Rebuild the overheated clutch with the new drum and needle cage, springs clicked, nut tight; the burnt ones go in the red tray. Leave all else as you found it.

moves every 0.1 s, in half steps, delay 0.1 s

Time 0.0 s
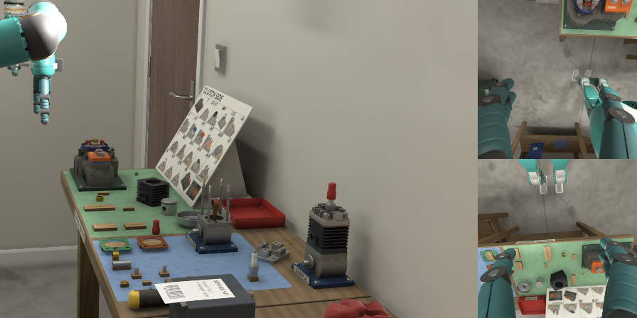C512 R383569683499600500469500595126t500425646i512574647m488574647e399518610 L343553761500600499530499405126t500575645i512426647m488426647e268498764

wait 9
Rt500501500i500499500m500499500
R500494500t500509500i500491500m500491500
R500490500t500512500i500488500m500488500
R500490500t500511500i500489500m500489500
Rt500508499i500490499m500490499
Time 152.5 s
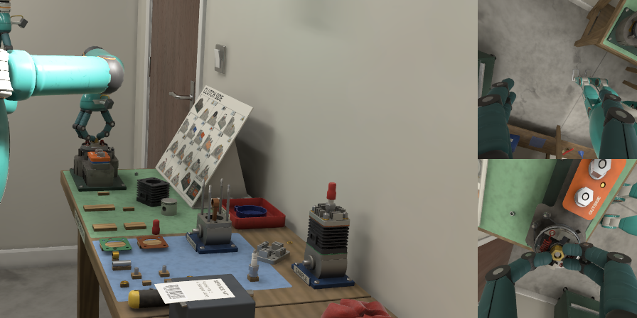C512 R400600759500600500439500421013t500485629i512514630m488514630e420544687 L324553793500600500563499422126t500575645i512426647m488426647e253499768

Ri500495500m500495500
R498500500500496500500i500495500m500495500
Rt500499500i500501500m500495500
Rm500495500
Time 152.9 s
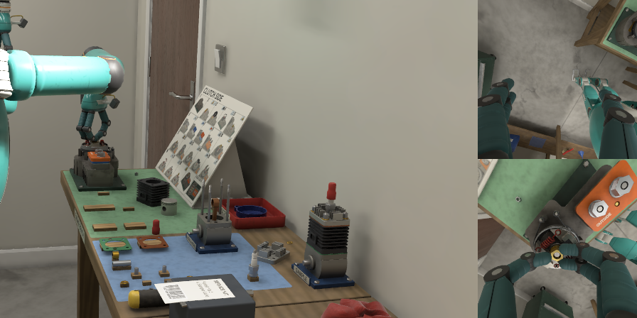C512 R400600759500600500457500410010t500483629i512510631m488509631e420544687 L324553793500600500563499422126t500575645i512426647m488426647e253499768

R500502502500506500500t500503499i500497499m500498499
R502502502500530500500t500508496i500492496m500495496
R502502502502558500500t500512493i500489494m500492494
R502502502502586498500t500512493i500488493m500490493e500496500
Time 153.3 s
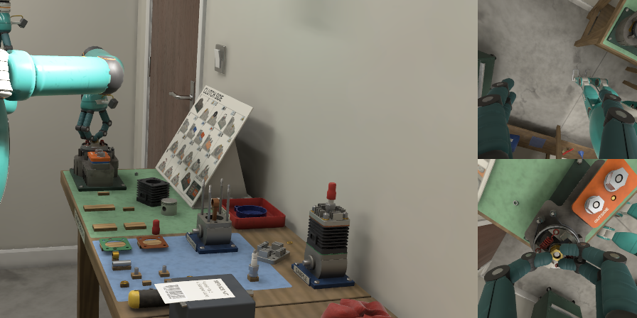C512 R399600759500600500445500417008t500485629i512511631m488508631e420544687 L324553793500600500563499422126t500575645i512426647m488426647e253499768

R502502500500606500500t500512493i500487493
R502500500500616500500
R502500498502616500500
R502500498502618500500
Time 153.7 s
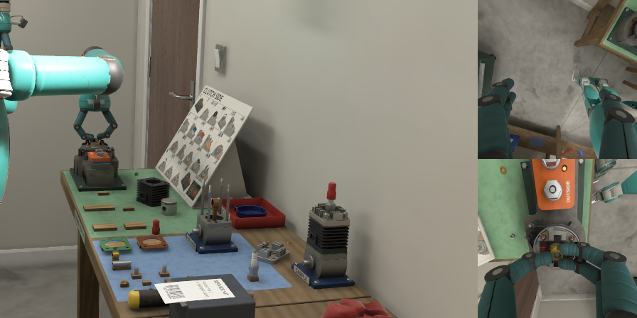C512 R400600759500600500402500479008t500485629i512511631m488508631e420544687 L324553793500600499563499422126t500575645i512426647m488426647e253499768

R502500496502616500500e502502498
R500500496502618500500
R500502496502618500500
R498502496502616500500
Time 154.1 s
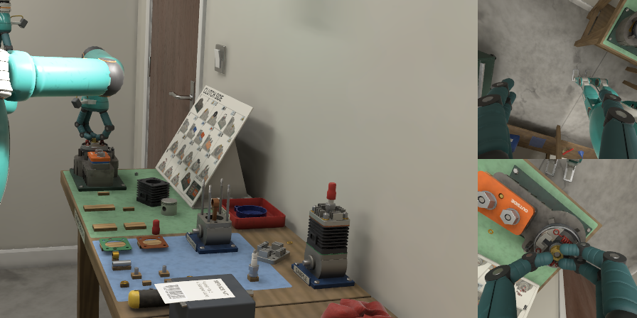C512 R400600759500600500420500561008t500485629i512511631m488508631e420545687 L324553793500600499563499422126t500575645i512426647m488426647e253498768

R498502496500616500500e502502498
R496502496500618500500
R496500496502618500500
R494500496502616500500
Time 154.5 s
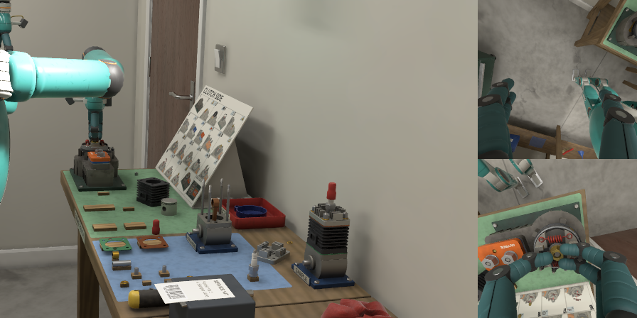C512 R400600759501600500494500600008t500485629i512512631m488509631e420546687 L324553793500600499563499422126t500575645i512426647m488426647e253499769

R494500496502616502500
R494502498502616502500e498504500
R494502498500616500500
R494500500500616500500
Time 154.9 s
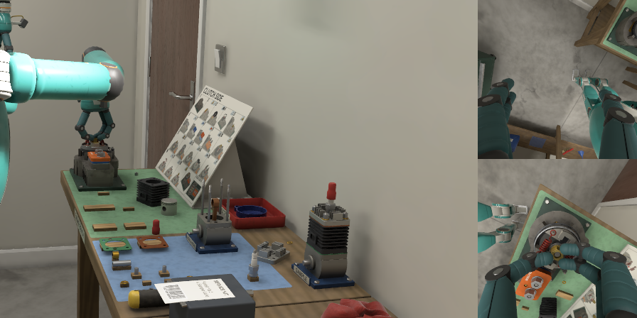C512 R400600759500600500572500570008t500486629i512512631m488509631e420548687 L324553793500600500563499422126t500575645i512426647m488426647e253499768

R494500500502614502500
R494500500502616500500
R494500502502616500500e496506502
R494500502502616500500
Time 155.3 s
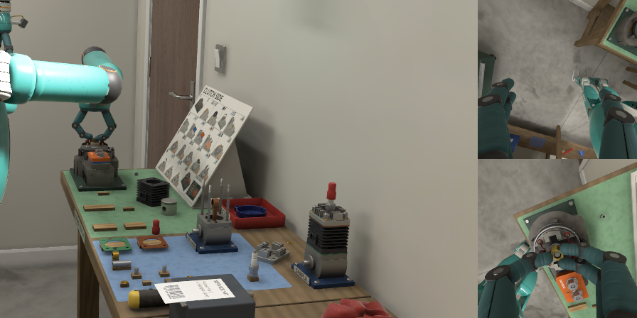C512 R400600758501600500600499491008t500486629i512512631m488509631e419550687 L324553793500600500563499422126t500575645i512426647m488426647e253498768

R494500502502612502500
R496500502502596502500
R496500502500576500500
R496500502500542500500
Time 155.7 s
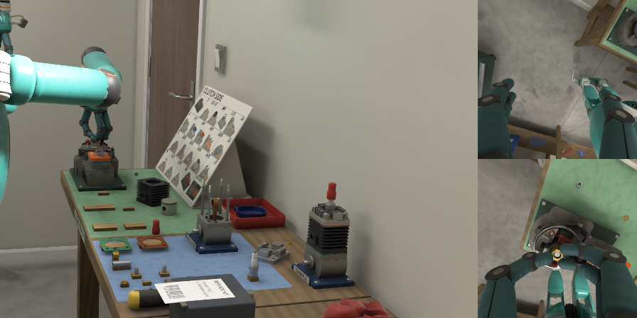C512 R400600759501600500566500425008t500486629i512511631m488509631e418552687 L324553793500600500563499422126t500575645i512426647m488426647e253498768

R496500502500516502500
hold
hold
Rt500506497i500493496m500494496
R496500502500496500500t500501500i500499500m500499500
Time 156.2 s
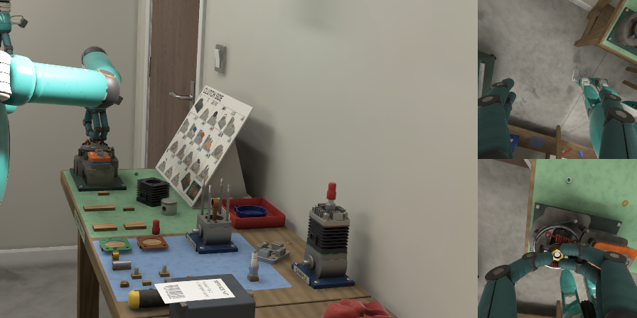C512 R400600759500600500556499417008t500486629i512511631m488509631e418553687 L324553793500600500563499422126t500575645i512426647m488426647e253498768

R496498502500492500500t500498500i500502500m500502500
R498498502500482500500t500497500i500503500m500503500
R498498502500446502500t500495500i500504500m500504500e504488498
R498498500500410500500t500496500i500505499m500509499
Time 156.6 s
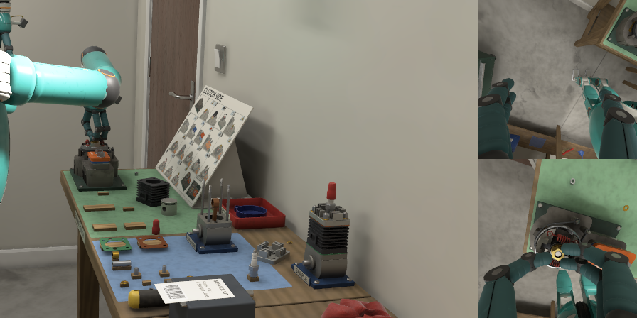C512 R399600759500600500565499424012t500484629i512514632m488511631e418553688 L324553793500600499563499422126t500575645i512426647m488426647e253498768

R500498500500392500500t500498500m500509499
R500500500498388500500i500502499m500506499
R500500498498388500500m500501500
R498500498498388500500e506488498
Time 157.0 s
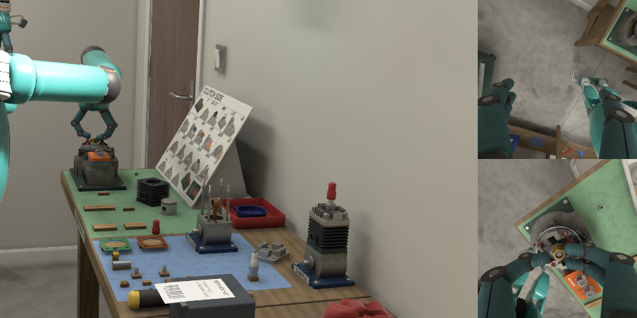C512 R399600759500600500600500492021t500481629i512518631m488519630e418550687 L324553793500600500563499422126t500575645i512426647m488426647e253498768

R500500498498388500500
R500500500498388500500
R502500498498388500500
R502500498498388500500
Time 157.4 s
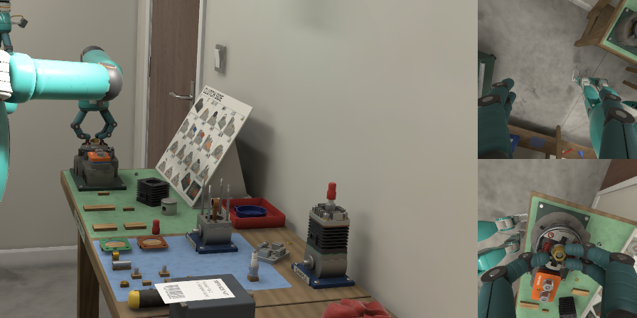C512 R399600758500600500573500568020t500481629i512518630m488518631e419548687 L324553793500600500563499422126t500575645i512426647m488426647e253499768

R500500498498388500500e504488498
R500500500500388500500
R502500500500388500500
R502500500498388500500
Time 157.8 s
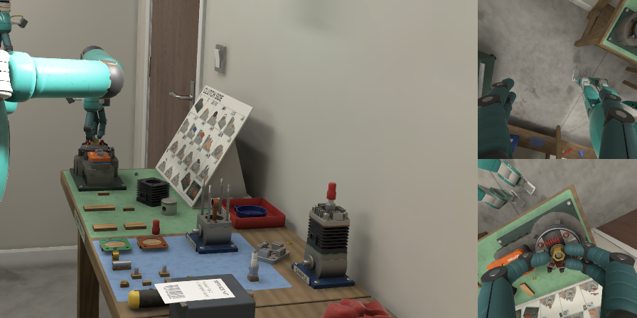C512 R399600758500600500499500600020t500481629i512518630m488518631e420547687 L324553793500600500563499422126t500575645i512426647m488426647e253499769

R502500500498388500500
R500500500498388500500
R502500500498390500500e498490500
R502500502498388500500t500504500i500496500m500496500
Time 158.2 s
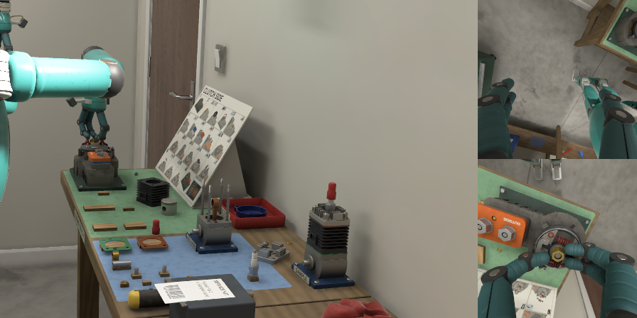C512 R399600758500600500426500567020t500481629i512518630m488518631e420546686 L324553793500600499563499422126t500575645i512426647m488426647e253499769

R502502502498386500500t500505500i500495500m500495500
R500504502498394500500m500495500
R500500502500434500500t500503501i500495500m500495500
R500500500500476500500t500498500i500495500m500495500
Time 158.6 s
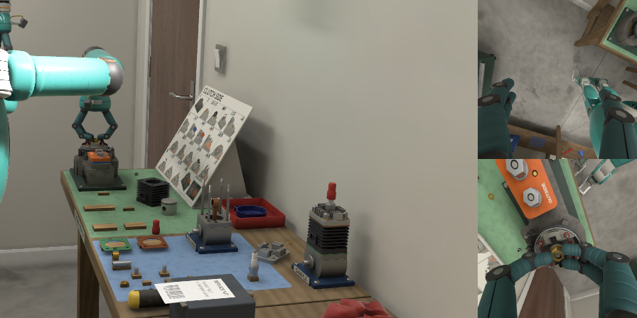C512 R400600759500600500400500497011t500485629i512513630m488513631e420545687 L324553793500600500563499422126t500575645i512426647m488426647e253498768

Rt500497500i500495500m500495500
Ri500495500m500500499
Ri500495500
R502500500500504498500t500501500i500500499m500499499
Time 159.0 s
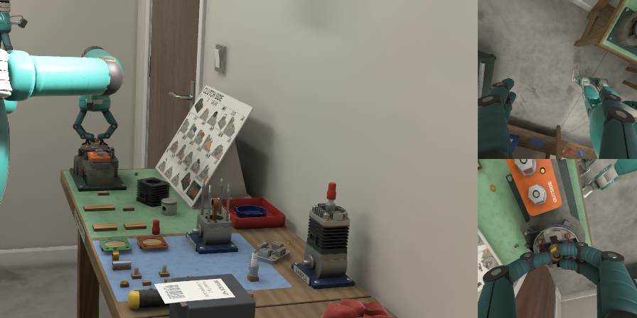C512 R400600758500600500400500492010t500483629i512509631m488510631e420545687 L323553793500600500563499422126t500575645i512426647m488426647e253498768

R502500500500528500500t500506497i500497497m500495498
R502500500502556500500t500511495i500493495m500491496
R502500500502582500500t500513493i500490494m500488494e504498498
R500500500502600500500
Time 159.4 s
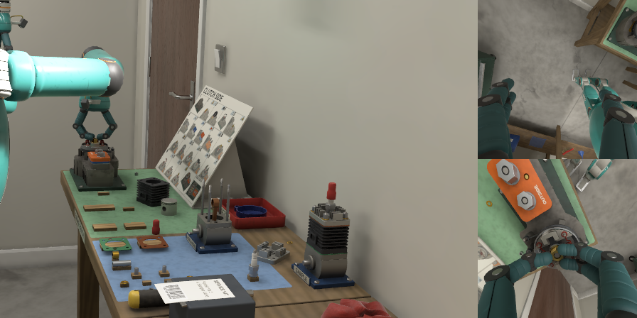C512 R400600758500600500402500521008t500485629i512508630m488511631e420545687 L324553793500600500563499422126t500575645i512426647m488426647e253498768

R500500500500608500500m500487493
R500502498500612500500i500489494
R500502498502612500500
R500502498502612500500e502502498
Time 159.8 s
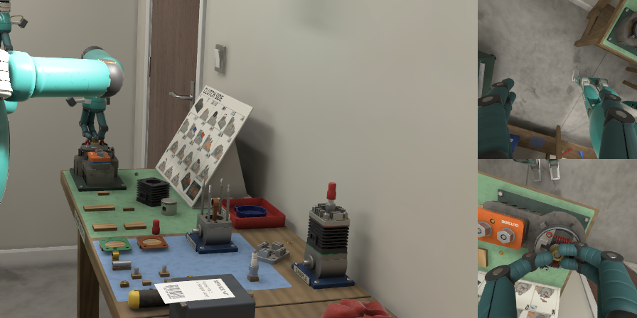C512 R400600759501600500447500585008t500485629i512509631m488511631e420546687 L324553793500600500563499422126t500575645i512426647m488426647e253499768

R500502498502612502500
R498502496502612502500
R498502496500612500500
R498502496500610500500
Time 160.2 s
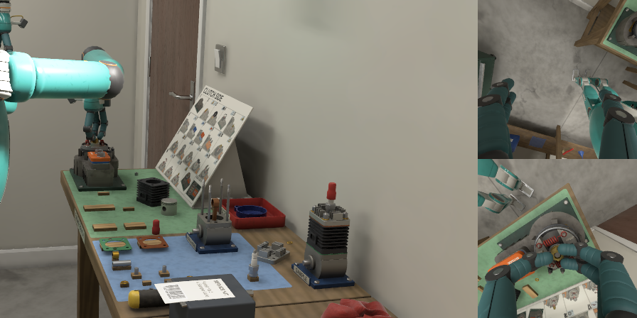C512 R400600759500600501526499597008t500486629i512509631m488512632e420547687 L324553793500600499563499422126t500575645i512426647m488426647e253499768

R498502496502610500500e500504500
R498502496502612502500
R496502496500612502500
R496502496500612500500
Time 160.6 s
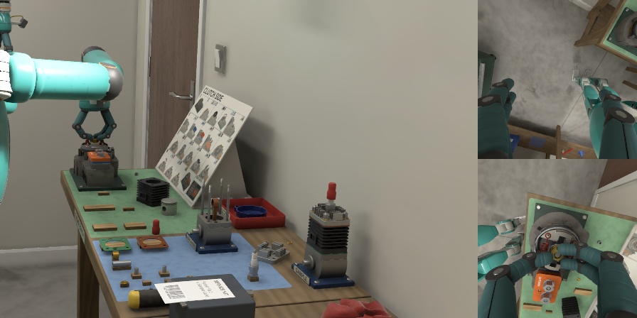C512 R400600759500600500588500547008t500486629i512509631m488512632e419548687 L324553793500600499563499422126t500575645i512426647m488426647e253498768

R496502498500612500500
R496502498502610500500e500506500
R496502498502610500500
R494502498502608502500
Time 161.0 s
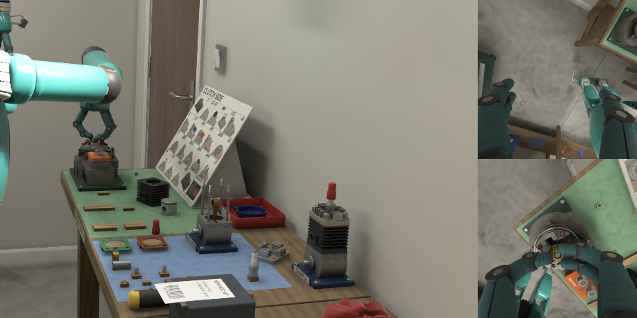C512 R400600759501600500595499467008t500486629i512509631m488511631e419550687 L324553793500600500563499422126t500575645i512426647m488426647e253499768

R494502498502594502500
R494502498500572500500
R494502498500540500500
hold
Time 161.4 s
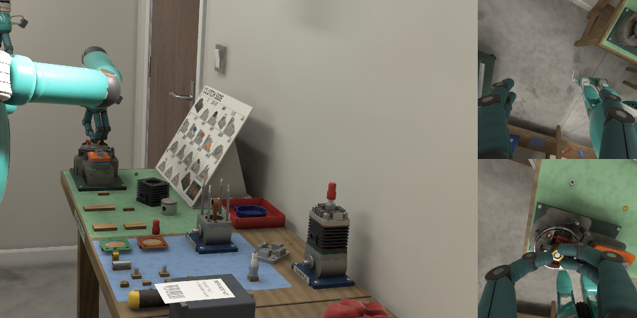C512 R400600759501600500558499418008t500485629i512508631m488511631e418552687 L324553793500600500563499422126t500575645i512426647m488426647e253499768

hold
R494500500t500509495i500492495m500489494
Rt500503498i500497498m500496498
R494498500500492500500t500499500i500501500m500501500
R494498500500480500500t500498500i500502500m500502500
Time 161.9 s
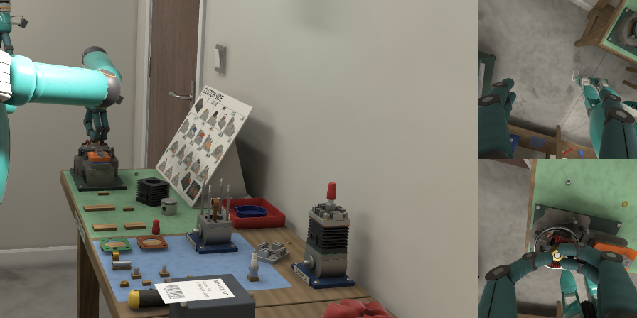C512 R400600759500600500556500417008t500485629i512509631m488511632e418553687 L324553793500600500563499422126t500575645i512426647m488426647e253499768

R494498500500444500500t500496500i500504500m500504500e502488498
R494498498498406500500t500495500i500505500m500505500
R496498498498388500500t500497500i500508499m500505499
R498502500498384502500t500499500i500507498
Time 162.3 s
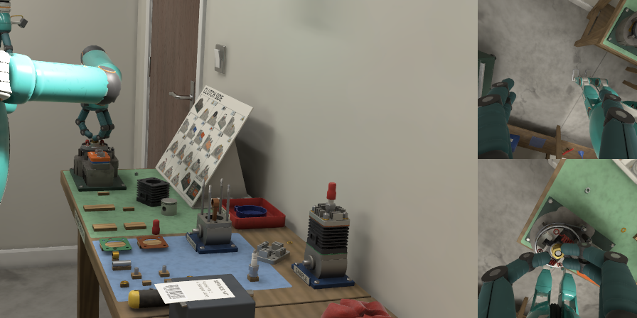C512 R399600759501600500588499453016t500481629i512514632m488515632e418551687 L324553793500600500563499422126t500575645i512426647m488426647e253498768

R500500500498386502500i500505499
R500500500500386500500i500501500
R500500498500384500500e506486496
R500500498498386500500
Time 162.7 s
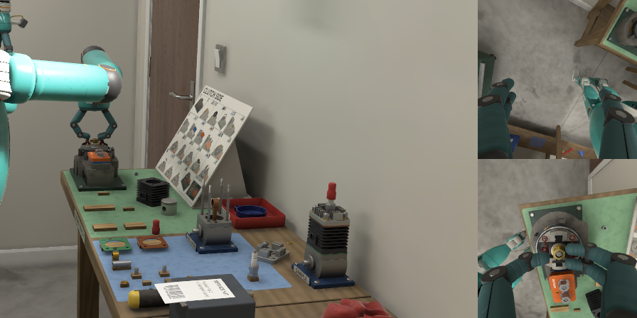C512 R399600758500600500593500536021t500481629i512519630m488518631e419550687 L324553793500600500563499422126t500575645i512426647m488426647e253498768

R500498498498386500500i500499500
R500500498498386500500
R502500500500386500500
R502500500500386500500
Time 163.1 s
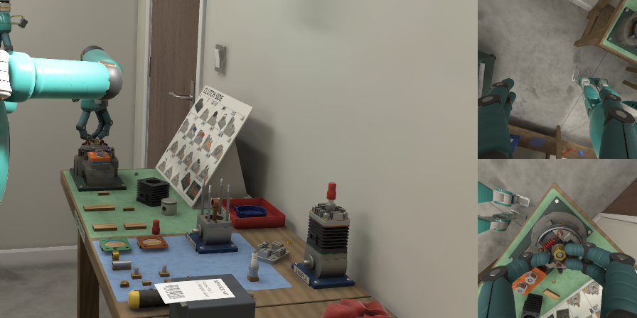C512 R399600758500600500535500594020t500481629i512518631m488518631e419548687 L324553793500600500563499422126t500575645i512426647m488426647e253498768

R502500500498386500500e504490500
R502500500498384500500
R502500500498386500500
R502498500498386500500
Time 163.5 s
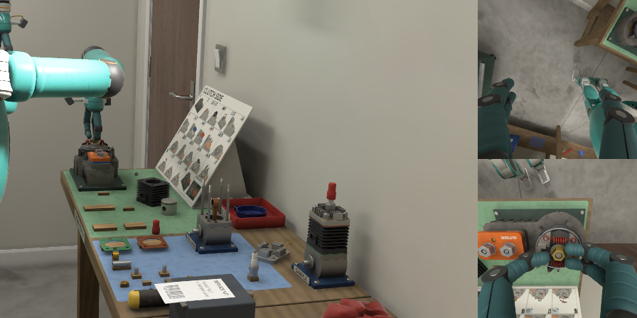C512 R400600758500600500454500589020t500481629i512518631m488518631e420546687 L324553793500600500563499422126t500575645i512426647m488426647e253499769

R500500502498386500500
R500502504500386500500e498490502
R500502504500384500500
R502500502498392498500
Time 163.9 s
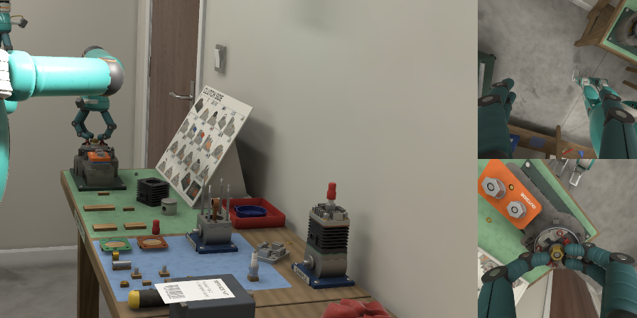C512 R400600759500600500403500525020t500481629i512518631m488518631e420545687 L324553793500600500563499422126t500575645i512426647m488426647e253499768

R500502500498430500500
R500500500500474500500
hold
hold
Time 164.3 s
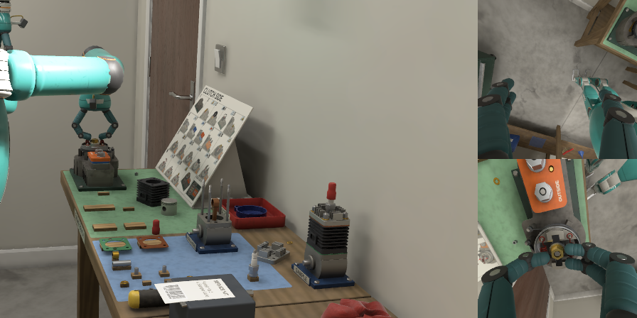C512 R400600759500600500401500483020t500481629i512518631m488518631e420544687 L324553793500600500563499422126t500575645i512426647m488426647e253498768

hold
R502502502500498500500t500505500i500495500m500495500
R502502502500496500500
Ri500495500m500495500
Rt500503500i500495500m500495500
